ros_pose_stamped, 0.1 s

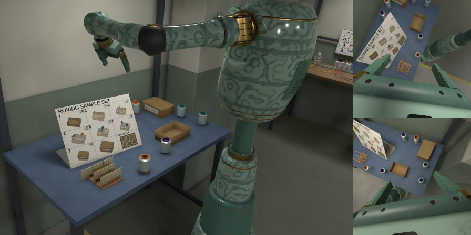R 427 -337 552, 43 26 -86, 51 -86 0, 110. L 451 393 548, 6 -50 -87, -99 -11 0, 110. Base. Camera -463 1256 937, 51 -74 -44, -80 -60 9
right_pose: {position: {x: 0.4273, y: -0.3373, z: 0.5521}, orientation: {x: -0.931, y: -0.255, z: -0.251, w: 0.070}}
right_gripper: {position: 0.1100}
left_pose: {position: {x: 0.4507, y: 0.3932, z: 0.5478}, orientation: {x: 0.718, y: -0.646, z: 0.195, w: 0.172}}
left_gripper: {position: 0.1100}
base: {forward: 0.0000, left: 0.0000, turn_left: 0.000}

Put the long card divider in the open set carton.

right_pose: {position: {x: 0.4273, y: -0.3374, z: 0.5477}, orientation: {x: -0.931, y: -0.255, z: -0.251, w: 0.070}}
left_pose: {position: {x: 0.4502, y: 0.3929, z: 0.5435}, orientation: {x: 0.718, y: -0.646, z: 0.195, w: 0.172}}
